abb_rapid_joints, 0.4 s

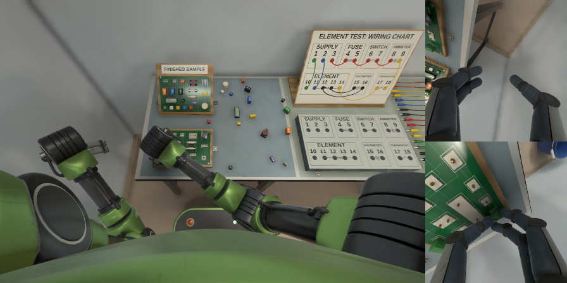R joints -57 13 97 -23 -91 -96, 369 218 -2, -11 37 -92, -89 38 26, 1, tips 0 -12 143, 12 15 147, -12 -2 141. L joints 34 -13 141 -25 -100 -105, 355 420 89, 42 -3 -91, -33 93 -18, 48, tips 0 33 145, 12 -32 147, -12 -32 147. Torso joints 557. Base. Head 0 65. Camera 93 2 741, 42 0 -91, 0 -100 0
T_ROB_R: MoveAbsJ [-56.8,13.0,96.8,-22.6,-90.7,-95.8], vmax, fine, tool0;
T_ROB_R: g_MoveTo 0.9;
T_ROB_R: Set_thumb [0.0,-11.7,143.0];
T_ROB_R: Set_index [11.5,14.9,147.1];
T_ROB_R: Set_middle [-11.5,-2.3,141.4];
T_ROB_L: MoveAbsJ [34.1,-13.0,140.8,-25.0,-99.8,-105.1], vmax, fine, tool0;
T_ROB_L: g_MoveTo 47.7;
T_ROB_L: Set_thumb [0.0,32.9,145.2];
T_ROB_L: Set_index [11.5,-32.0,146.6];
T_ROB_L: Set_middle [-11.5,-32.0,146.6];
Set_torso [557.3];
Set_base [0.0,0.0,0.0];
Set_head [-0.1,65.0];

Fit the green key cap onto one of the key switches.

T_ROB_R: MoveAbsJ [-56.3,13.9,99.6,-22.6,-94.2,-97.8], vmax, fine, tool0;
T_ROB_R: g_MoveTo 46.7;
T_ROB_R: Set_thumb [0.0,-33.6,145.1];
T_ROB_R: Set_index [11.5,32.2,146.1];
T_ROB_R: Set_middle [-11.5,29.8,146.0];
T_ROB_L: MoveAbsJ [34.1,-13.1,140.8,-25.0,-99.8,-105.1], vmax, fine, tool0;
T_ROB_L: Set_thumb [0.0,33.1,145.2];
T_ROB_L: Set_index [11.5,-32.3,146.6];
T_ROB_L: Set_middle [-11.5,-32.3,146.6];
Set_base [0.1,0.0,0.0];
